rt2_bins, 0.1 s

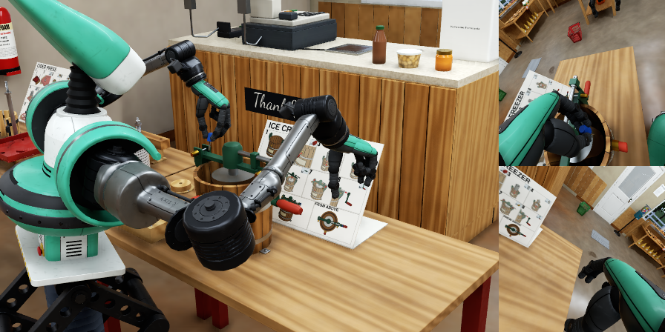R 521 -301 333, 4 1 -100, 98 21 5, 71, tips 14 4 124, 24 89 126, 6 90 126, -10 41 67, -21 39 59. L 388 131 348, -20 -3 -98, -79 60 14, 7, tips 15 -35 124, 24 -56 126, 6 -58 125, -10 -43 56, -22 -42 51. Base. Camera -166 -1287 846, 39 85 -36, 90 -44 -4

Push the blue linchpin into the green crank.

0 128 128 128 128 128 128 68 128 128 128 128 128 128 128 128 128 128 128 128 128 128 128 140 115 136 131 125 147 255 128 128 128 128 128 128 128 128 128 128 128 128 128 128 128 128 128 128
